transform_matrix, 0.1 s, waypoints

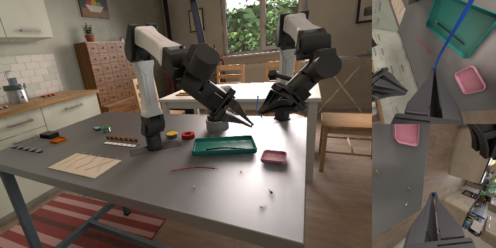R 408 -92 154, 48 61 -63, 16 65 75, 4. L 315 11 147, -20 -73 -65, 7 66 -75, 3. Camera 889 -392 346, -92 25 -30, 30 95 -11
right matrix: -0.861 0.164 0.481 0.408 0.463 0.646 0.607 -0.092 -0.212 0.745 -0.632 0.154; gripper: 0.004
left matrix: -0.978 0.068 -0.197 0.315 0.193 0.656 -0.730 0.011 0.080 -0.752 -0.655 0.147; gripper: 0.003

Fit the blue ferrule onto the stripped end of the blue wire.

right matrix: -0.817 0.287 0.500 0.383 0.575 0.465 0.673 -0.065 -0.040 0.837 -0.545 0.161; gripper: 0.001
left matrix: -0.979 0.066 -0.192 0.315 0.187 0.661 -0.727 0.011 0.079 -0.748 -0.660 0.147; gripper: 0.000
